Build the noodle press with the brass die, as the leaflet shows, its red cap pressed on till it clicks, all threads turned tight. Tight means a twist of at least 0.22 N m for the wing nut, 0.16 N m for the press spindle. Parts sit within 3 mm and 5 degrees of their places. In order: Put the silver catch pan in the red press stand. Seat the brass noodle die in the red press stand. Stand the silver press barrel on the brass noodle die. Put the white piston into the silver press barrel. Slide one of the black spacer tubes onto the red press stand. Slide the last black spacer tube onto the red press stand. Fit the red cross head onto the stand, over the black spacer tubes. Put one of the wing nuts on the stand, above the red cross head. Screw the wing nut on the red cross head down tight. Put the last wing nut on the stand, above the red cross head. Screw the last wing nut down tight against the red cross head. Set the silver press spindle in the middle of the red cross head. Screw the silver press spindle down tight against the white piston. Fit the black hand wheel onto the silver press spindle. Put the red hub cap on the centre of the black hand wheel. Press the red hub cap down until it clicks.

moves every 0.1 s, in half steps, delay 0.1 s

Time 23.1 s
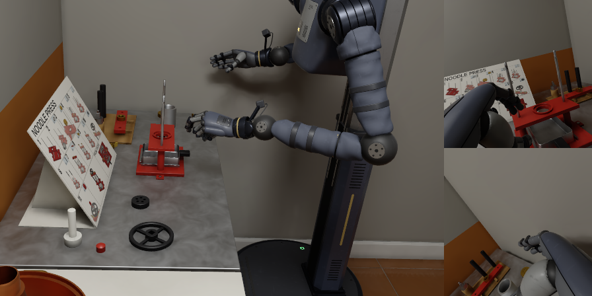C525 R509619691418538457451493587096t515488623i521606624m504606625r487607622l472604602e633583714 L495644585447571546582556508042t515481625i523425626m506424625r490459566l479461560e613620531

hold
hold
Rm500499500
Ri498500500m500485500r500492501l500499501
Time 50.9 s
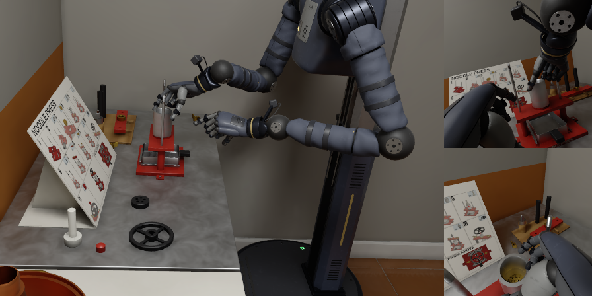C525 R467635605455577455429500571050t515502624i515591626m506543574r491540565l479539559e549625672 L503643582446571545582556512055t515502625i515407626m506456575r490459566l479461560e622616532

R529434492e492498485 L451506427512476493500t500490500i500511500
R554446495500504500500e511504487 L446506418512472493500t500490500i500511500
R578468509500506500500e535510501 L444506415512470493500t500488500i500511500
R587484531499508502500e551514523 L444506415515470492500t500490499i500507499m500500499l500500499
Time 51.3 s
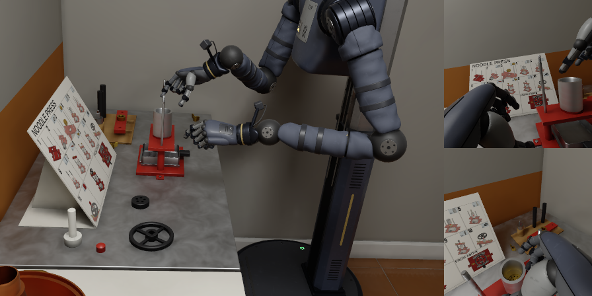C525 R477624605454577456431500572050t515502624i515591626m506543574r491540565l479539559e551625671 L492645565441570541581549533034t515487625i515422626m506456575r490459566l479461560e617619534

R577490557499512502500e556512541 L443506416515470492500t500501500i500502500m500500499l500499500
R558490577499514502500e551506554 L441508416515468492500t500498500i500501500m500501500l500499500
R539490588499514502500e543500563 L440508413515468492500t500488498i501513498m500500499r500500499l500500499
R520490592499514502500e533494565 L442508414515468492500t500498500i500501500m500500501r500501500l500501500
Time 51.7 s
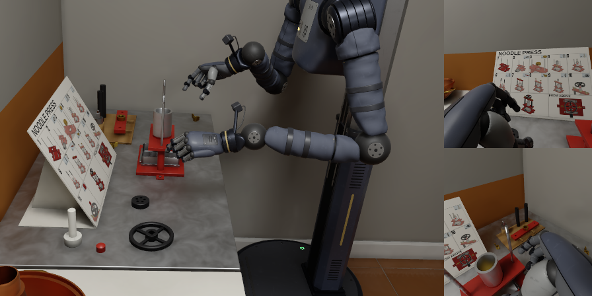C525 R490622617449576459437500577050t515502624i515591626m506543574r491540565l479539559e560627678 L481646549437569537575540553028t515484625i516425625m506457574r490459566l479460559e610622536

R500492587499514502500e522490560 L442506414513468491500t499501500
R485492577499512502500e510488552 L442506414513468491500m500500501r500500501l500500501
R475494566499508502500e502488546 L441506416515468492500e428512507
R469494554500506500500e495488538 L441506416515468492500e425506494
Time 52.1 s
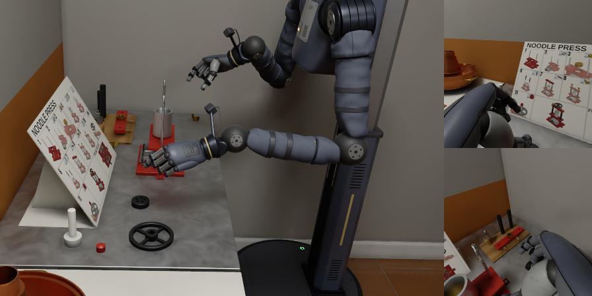C525 R489620635445575463444500583050t515502624i515591626m506543574r491540565l479539559e565625691 L468647530434569529562529573026t515481624i516425625m506457575r490460566l479461560e597626539

R467496544500506500500 L442506414515468492500e422502495
R473496532 L443506412515468492500e418498500
R486498515 L442506414513470491500e416492486
L444504419512470493500e418486482
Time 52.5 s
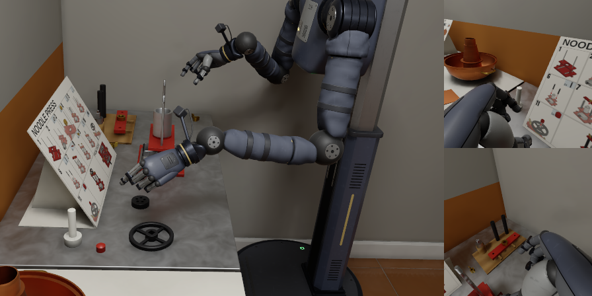C525 R483619643444574464446500584050t515502624i515591626m506543574r491540565l479539559e564623697 L455649511432570522545516588026t515481624i516425625m506457575r490460566l479461560e580626538

R500500500 L449504422512472493500
L453504428512476493500
L457504437510478494500
L462504446507480495500
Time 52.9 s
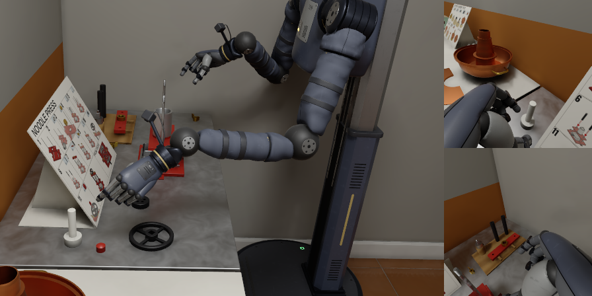C525 R483619643444574464446500584050t515502624i515591626m506543574r491540565l479539559e563623697 L444650495432572516528505596026t515481624i516425625m506457575r490460566l479461560e563623534

L467502453506484496500
L477500464506488496500
L488500483
hold
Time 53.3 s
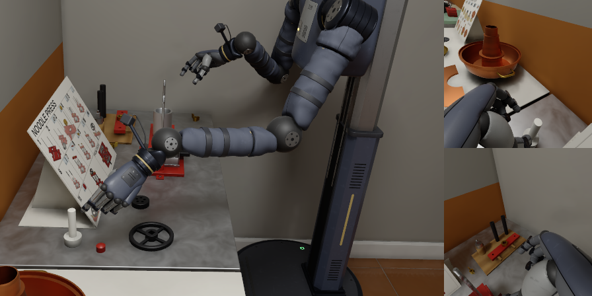C525 R483619643444574464446500584050t515502624i515591626m506543574r491540565l479539559e564623697 L438651486433573513518499598026t515481624i516425625m506457575r490460566l479461560e551618533

hold
hold
L484514501t500495500i499505500
L465528503
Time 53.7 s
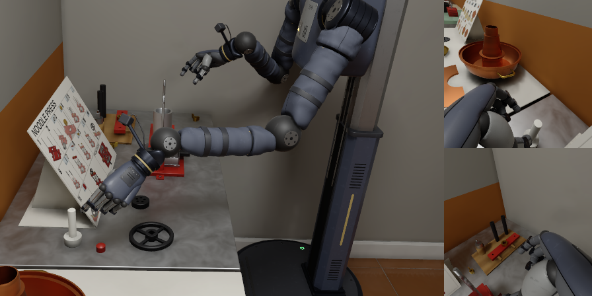C525 R483619644443574464446500584050t515502624i515591626m506543574r491540565l479539559e564623697 L438651486433573512518500598026t515481624i515425625m506457575r490460566l479461560e550617533

L459532507497498501500i500504499
L463530507t501485497i502515497m500500498r500500498l500500498
L473526505t501496499i501505499m500500499r500500499l500500499
L481520502500500500500t501490498i501511498m500500498r500500498l501500498
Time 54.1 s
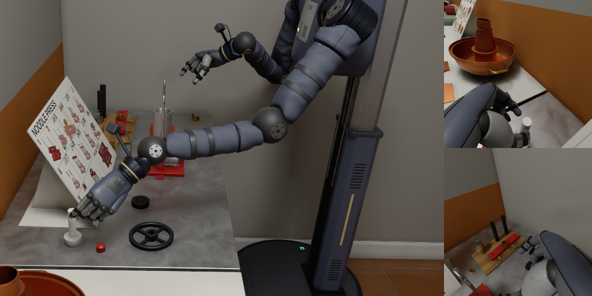C525 R483619644444574464446500584050t515502624i515591626m506543574r491540565l479539559e564623697 L429658487433573511517501598008t515470623i516437624m506457573r490460565l478461559e542613535

L490512502t500507502i499492502m500500501r500500501l501500501
Li499492502
Lt499508501i499492501l500500501
Lt499503500
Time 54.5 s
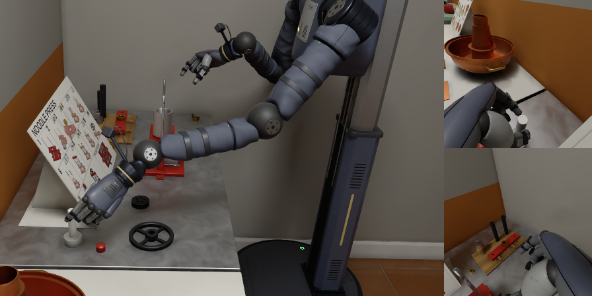C525 R483619643444574464446500584050t515502624i515591626m506543574r491540565l479539559e564623697 L428660487433573511517501598016t515474625i515431625m506457574r490460566l479461559e538610535

Lt500493500i500505500
Lt500493500i500504500
Lt500494500i500505500
Lt500495500i500505500
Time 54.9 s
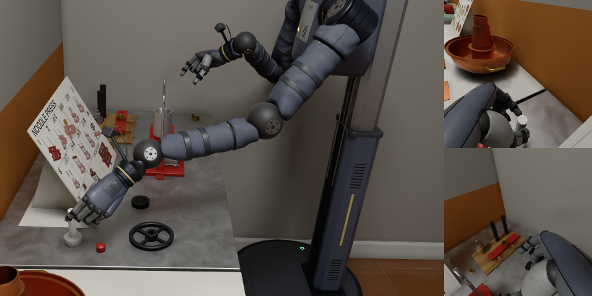C525 R483619643444574464446500584050t515502624i515591626m506543574r491540565l479539559e564623697 L428660487433573511517501598010t515470625i515434625m506457574r490460566l479461559e538610535

Lt500496500
Lt500495500i500505500
Lt500497499i500504499
Lt501490497i502510497m500500498r500500498l500500499
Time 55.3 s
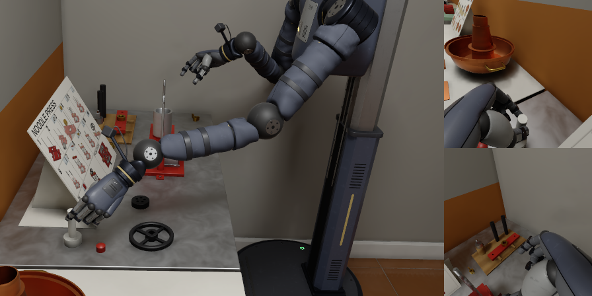C525 R483619644443574464446500584050t515502624i515591626m506543574r491540565l479539559e564623697 L428660487433573511517501598005t515467625i515437626m506457574r490460566l479461559e538610535

Lt502483494i503516494m500500497r500500497l500500497
Lt502481493i503517493m500500497l501500497
L500494500t502481493i503518493m500500497r500500497
L505474498m500500497r500500497l501499498
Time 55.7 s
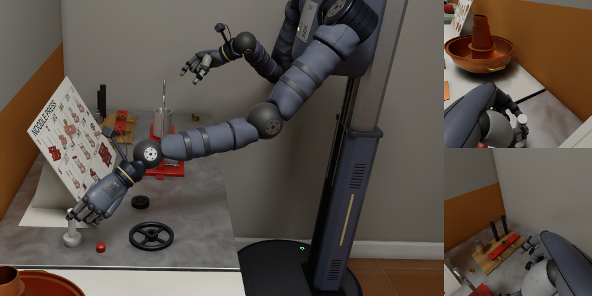C525 R483619643444574464446500584050t515502624i515591626m506543574r491540565l479539559e563623697 L428660487433573511517501598003t515466624i516439625m506457571r490460563l479461557e538610535

L515456496m500500497l500500498
L545456491m500500497r500500497l500500498
L579466485500502500500m500500497l500500498e583542480
L599472484m500500497r500499497l500499498
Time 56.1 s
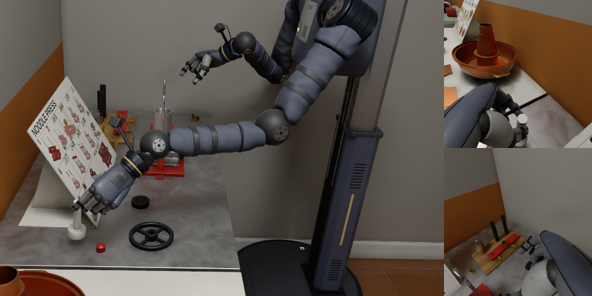C525 R483619644444575464446500584050t515502624i515591626m506543574r491540565l479539559e564623697 L434652486433573511517501599003t515466624i517439625m506456567r491460560l479461554e544614535

L602472492500504500500
L597470516500506500500m500499498l500499498
L588464543500510500500m500499498r499499499
L574464567502512501500e586520511
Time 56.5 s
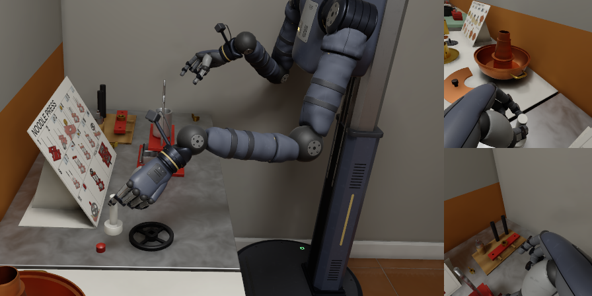C525 R483619643444574464446500584050t515502624i515591626m506543574r491540565l479539559e564623697 L455646487433573513521501598004t515466624i517439625m506456564r491459557l479459552e565622532

L561464581502512501500e572514517
L547466590500512500500t503482494r500499499l500499500e558512526
L540468595500512500500e548510526
L534468599500514500500e546502507
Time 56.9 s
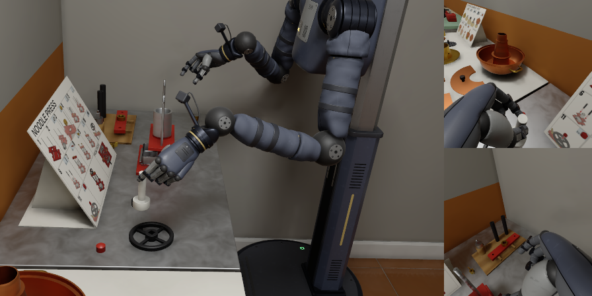C525 R483619643443574464446500584050t515502624i515591626m506543574r491540565l479539559e564623697 L468638504434573519529501596004t515466624i517439625m506455563r490458556l478459551e581626536

L531468600500514500500e540500504
L531468600500514500500e532500511
L533468601502514501500e529500501
L533468601502514501500e524498501
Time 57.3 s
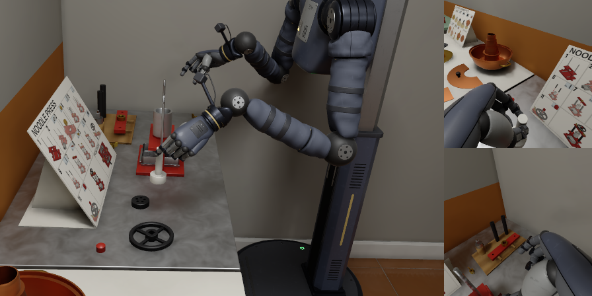C525 R483619643443574464446500584050t515502624i515591626m506543574r491540565l479539559e564623697 L475631526437573525538501593004t515466624i517439625m506455563r490458556l478458551e590627539

L532468598500514500500e517500511
L532468598500512500500e511498501
L532468598501512498500t504481493r500499499e505500503
L532468598501514498500e498500504
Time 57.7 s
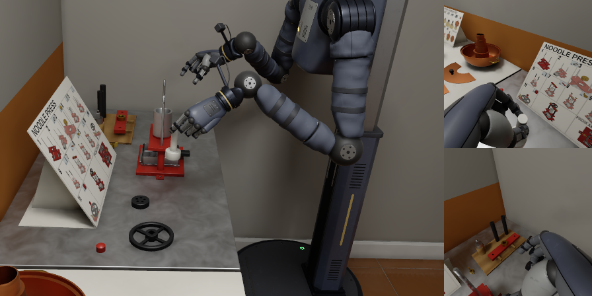C525 R483619644443574464446500584050t515502624i515591626m506543574r491540565l479539559e563623697 L482624547439573531546501589004t515466624i517439625m506455563r490458556l478458551e594627540

L531468600502514501500e491502505
L529468601502514501500e478502500
L524468601500514500500e462504504
L513468602500514500500e439502501
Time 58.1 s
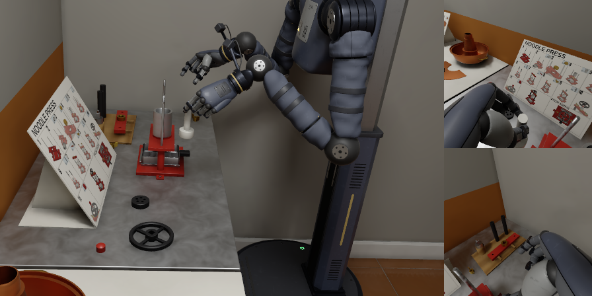C525 R483619644444574464446500584050t515502624i515591626m506543574r491540565l479539559e564623697 L489617569442573537554501584004t517466624i517439625m506455563r490457556l478458551e592627541

L501470603500512500500e413498500
L479472597500512500500e393494505
L458478586501510498500e397492530
L437486569e415490545
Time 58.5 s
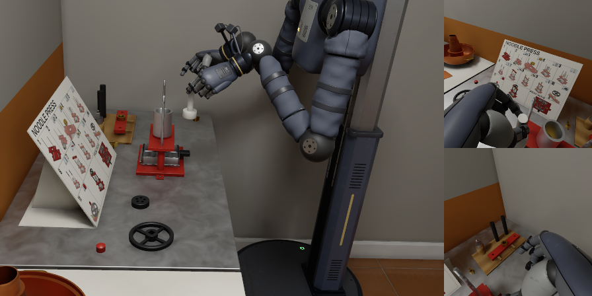C525 R483619643443574465447500584050t515502624i515591626m506543574r491540565l479539559e564623697 L488611590445573541561501579004t517466624i517439625m506455563r490457556l478458551e575627542

L426492551500504500500e431488546
L429494536e444488537
L437498529e451486527
L450508520e460486505
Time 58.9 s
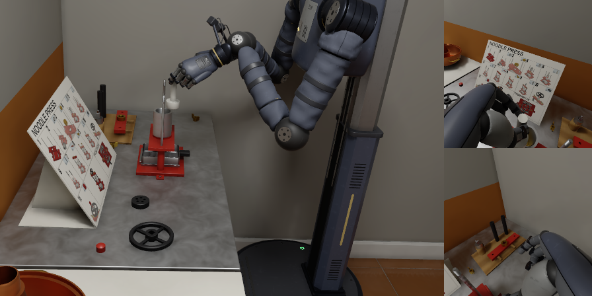C525 R483619644444574464446500584050t515502624i515591626m506543574r491540565l479539559e564623697 L473610601447573542563501578004t517466624i517439625m506455563r490457556l478458551e560624551

L466518515e469488485
L484514506e484492483
hold
hold
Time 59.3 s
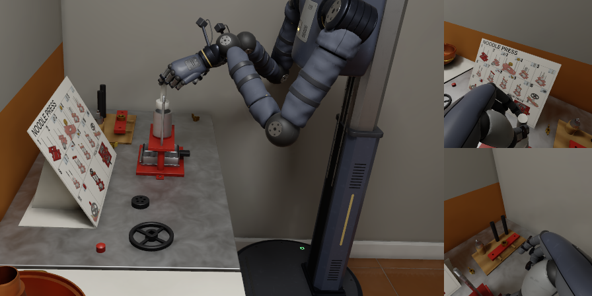C525 R483619643444574464446500584050t515502624i515591626m506543574r491540565l479539559e564623697 L467613603447573542563501578004t517466624i517439625m506455563r490457556l478458551e553622551

hold
L502506501498502499500
L502510501497500496500
L502518501
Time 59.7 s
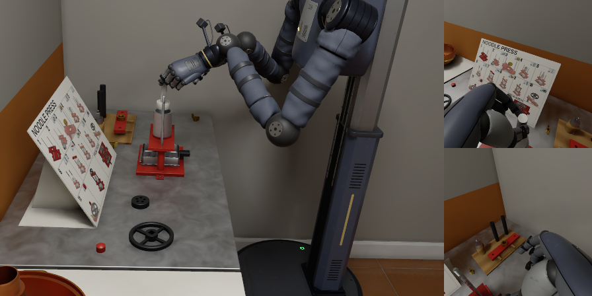C525 R483619644444574464446500584050t515502624i515591626m506543574r491540565l479539559e564623697 L467613603447574542564501577004t517466624i517439625m506455563r490457556l478458551e553622550

L500524500
L500536500
L501542498
L503546499
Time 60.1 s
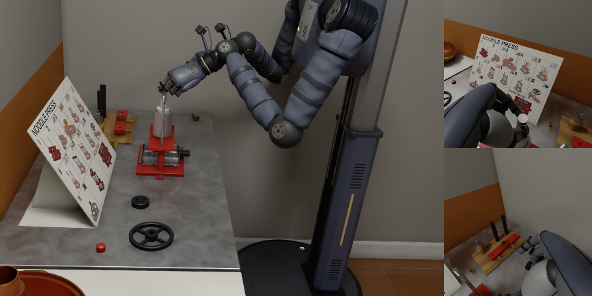C525 R483619644444574464446500584050t515502624i515591626m506543574r491540565l479539559e564623697 L467620604448575542563501578004t517466624i517439625m506455563r490457556l478458551e555623550

L502544501e516506486
L500540500
L498534499
L500530500
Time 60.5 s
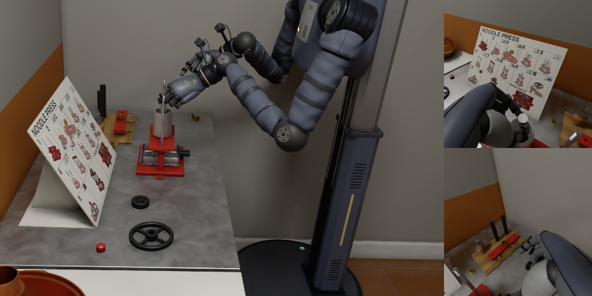C525 R483619644444574464446500584050t515502624i515591626m506543574r491540565l479539559e564623697 L467629603448575542563501578004t517466624i517439625m506455563r490457556l478458551e559624548

L502522501
L502512501
hold
hold
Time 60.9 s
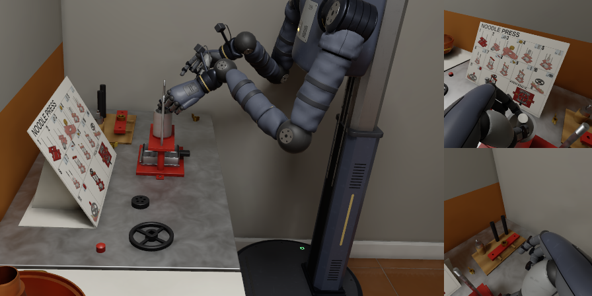C525 R483619643443574464446500584050t515502624i515591626m506543574r491540565l479539559e563623697 L467633604448574542563501578004t517466624i517439625m506455563r490457556l478458551e561624547

L500502500t501491497i500509497
Lt499500500i500501500
Lt500501500i500499500
Lt500502500i500497500
Lt500503500i500497500
Lt500509500i500493500m500501503r500501502l500501501
Lt499507500i499495500m500500506r500504503l500500503
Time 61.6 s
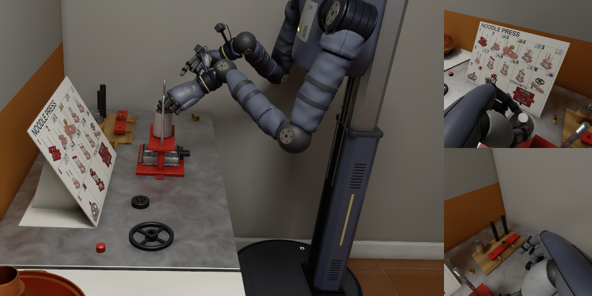C525 R483619644444574464446500584050t515502624i515591626m506543574r491540565l479539559e564623697 L467633604448575542563501578009t517469624i517435625m506455563r490457556l478458551e561625547

Lm500500506r500501505l500501503
Lt499502500i499499500m500500506r500501504l501502505
Lt499501500i499500500m500501505r500499505l501502504
Lm500500502l500500503
